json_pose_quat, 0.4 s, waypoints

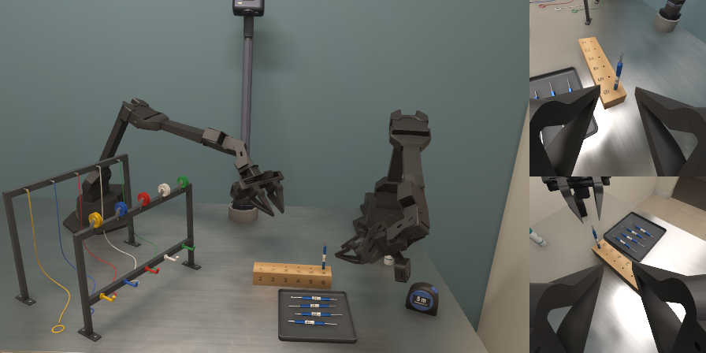R 320 104 173, 56 51 -65, 69 -73 3, 33. L 405 274 108, -44 -69 -58, -87 49 7, 40. Camera 1416 85 671, -94 -1 -34, -2 100 3
{"right": {"position": [0.320, 0.104, 0.173], "rotation": [0.141, -0.842, -0.343, -0.392], "gripper": 0.033}, "left": {"position": [0.405, 0.274, 0.108], "rotation": [0.412, 0.460, -0.760, 0.204], "gripper": 0.040}}

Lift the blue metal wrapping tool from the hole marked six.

{"right": {"rotation": [0.140, -0.842, -0.343, -0.392]}, "left": {"position": [0.375, 0.236, 0.055], "rotation": [0.392, 0.429, -0.786, 0.212]}}
